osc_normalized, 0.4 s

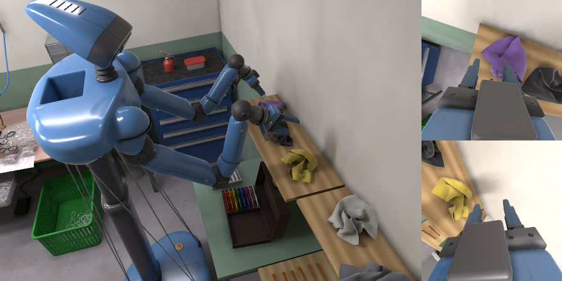R 649 -211 691, 85 -2 -53, 53 -10 84, 50. L 698 260 558, 53 3 -85, 11 -99 3, 53. Base. Camera 201 -1064 1463, 12 75 -66, 97 -24 -9

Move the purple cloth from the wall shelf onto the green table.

[0.000, 0.000, 0.000, 0.000, 0.000, 0.000, -0.06, 0.238, 0.135, -0.145, -0.017, 0.186, 0.244, 0.04, 0.000, 0.000, 0.000]
